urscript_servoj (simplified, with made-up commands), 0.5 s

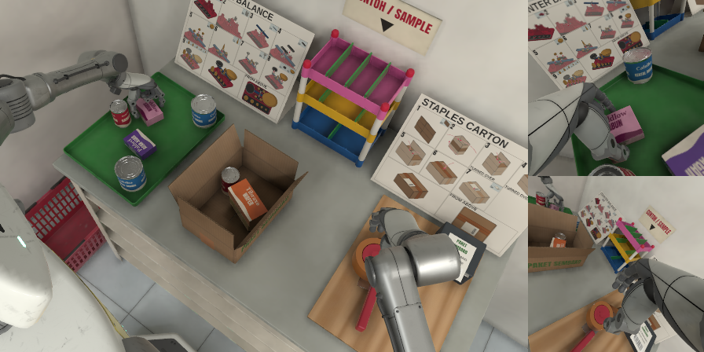R joints 31 63 -34 120 62 -62 14, 601 -277 1122, 0 0 -100, 78 63 0, 59, tips 12 13 134, 25 88 136, 7 89 136, -12 89 131. L joints 31 50 -38 49 97 -41 -29, 642 528 849, -10 -23 -97, -98 19 6, 47, tips 11 -7 134, 16 -94 135, 7 -47 80, -11 -43 71. Torso joints 927. Base. Camera 123 -284 2024, 42 28 -86, 64 -76 6
right: servoj([0.5344, 1.1006, -0.5881, 2.1015, 1.0798, -1.0890, 0.2456])
right: rq_move(109)
right: set_thumb([0.012, 0.013, 0.134])
right: set_index([0.025, 0.088, 0.136])
right: set_middle([0.007, 0.089, 0.136])
right: set_ring([-0.012, 0.089, 0.131])
left: servoj([0.5441, 0.8775, -0.6659, 0.8635, 1.6940, -0.7231, -0.5088])
left: rq_move(139)
left: set_thumb([0.011, -0.007, 0.134])
left: set_index([0.016, -0.094, 0.135])
left: set_middle([0.007, -0.047, 0.080])
left: set_ring([-0.011, -0.043, 0.071])
set_torso([0.927])
set_base([0.000, 0.000, 0.0000])

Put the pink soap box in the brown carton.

right: set_thumb([0.013, 0.013, 0.134])
right: set_index([0.025, 0.089, 0.136])
left: rq_move(163)
left: set_thumb([0.013, -0.014, 0.134])
left: set_index([0.016, -0.085, 0.135])
set_base([0.000, 0.000, 0.0002])
